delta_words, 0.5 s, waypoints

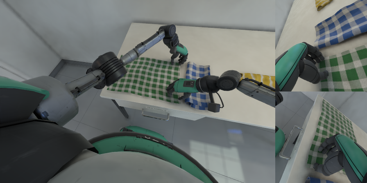R 181 453 201, -1 100 0, -91 -1 42, 36, tips 15 21 124, 21 72 125, 4 72 125, -13 73 121, -28 74 109. L 233 452 438, 1 100 0, -100 1 -1, 32, tips 15 -24 124, 21 -70 125, 4 -70 126, -12 -71 122, -27 -72 109. Base. Head 17 54. Camera 1257, -4 89 46, 100 4 0

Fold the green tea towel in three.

R down 11 close 1t500500500i500500500m501500500r500500500l500500500 L down 14 near 1 open 1t500500500i500499500m500500500l500500500 B500500500
